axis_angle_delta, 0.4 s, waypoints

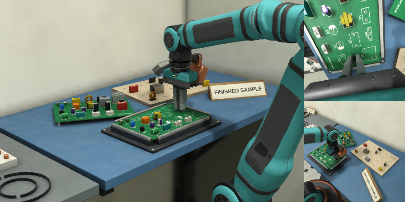R 346 -80 49, 0 -1 -100, 100 -9 0, 12. Base. Camera -585 1161 601, 61 -72 -33, -77 -64 -1

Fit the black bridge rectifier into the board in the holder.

position: 12.5 -8.9 2.6; rotation: 0.08 0.05 -1.00 2.8; gripper: 1.6
base: 0.0 0.0 0.0
